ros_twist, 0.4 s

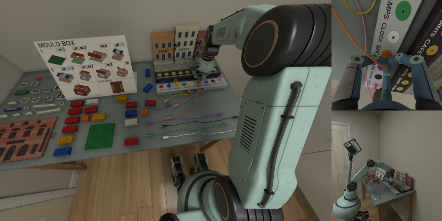R 526 -69 53, -1 0 -100, 98 -19 -1, 1, tips 0 -9 132, 9 5 133, -6 4 132. Base. Camera 51 202 552, 49 -6 -87, -12 -99 0

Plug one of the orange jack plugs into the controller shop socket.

twist: {linear: {x: 0.000, y: 0.000, z: -0.002}, angular: {x: 0.00, y: 0.00, z: 0.00}}
gripper: {position: 0.033}
thumb: {thumb_x: 0.000, thumb_y: -0.050, thumb_z: 0.020}
index: {index_x: 0.054, index_y: 0.031, index_z: 0.027}
middle: {middle_x: -0.057, middle_y: 0.033, middle_z: 0.028}
cmd_vel: {linear: {x: 0.000, y: 0.000}, angular: {z: 0.000}}
